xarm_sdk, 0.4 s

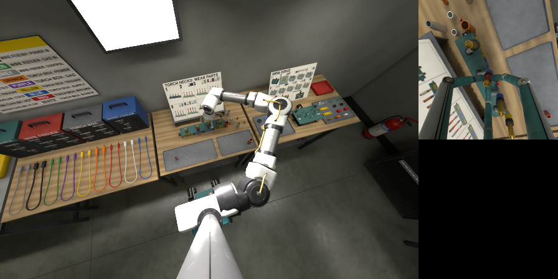R 558 -179 148, 12 -1 -99, -57 82 -8, 16, tips 0 -16 199, 12 7 199, -11 7 199. Base. Camera 47 -26 1080, 38 -12 -92, -30 -95 0
arm.set_servo_cartesian([558.1, -178.8, 147.6, -175.4, 5.2, -144.6])
arm.set_gripper_position(77)
arm.move_thumb(0.0, -16.0, 198.6)
arm.move_index(11.9, 6.6, 199.0)
arm.move_middle(-11.5, 6.7, 198.8)
base.move(0.0, 0.0, 0.0)

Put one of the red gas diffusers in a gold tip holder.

arm.set_servo_cartesian([558.3, -178.7, 146.4, -175.2, 4.9, -143.7])
arm.set_gripper_position(99)
arm.move_thumb(0.0, -19.2, 198.6)
arm.move_index(13.2, 7.8, 199.1)
arm.move_middle(-12.8, 7.9, 198.9)
base.move(-0.1, -0.2, 0.0)
